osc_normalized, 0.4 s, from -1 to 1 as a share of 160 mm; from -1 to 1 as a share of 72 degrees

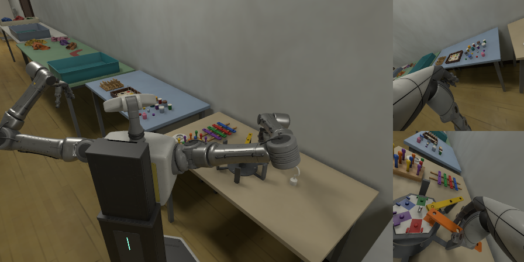R 417 -554 135, 0 0 -100, 95 32 0, 17, tips 16 34 134, 25 68 135, 7 67 135, -11 47 60. L 359 536 341, 0 0 -100, -100 0 0, 104, tips 9 10 133, 25 -112 135, 7 -113 135, -11 -113 131. Base. Camera -814 -416 952, 84 16 -52, 18 -98 -1

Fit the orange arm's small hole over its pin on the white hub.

[-0.004, -0.001, -0.038, 0.005, 0.001, -0.007, 0.97, 0.000, 0.012, -0.004, 0.000, -0.005, -0.006, -0.002, -0.006, -0.008, 0.000, 0.000, 0.000, 0.000, 0.000, 0.000, 0.000, 0.000, 0.000, -1.00, 0.000, 0.000, 0.000, 0.000, 0.000, 0.000, 0.000, 0.000, 0.000, 0.000, 0.000, 0.000, 0.000, 0.000, 0.000]
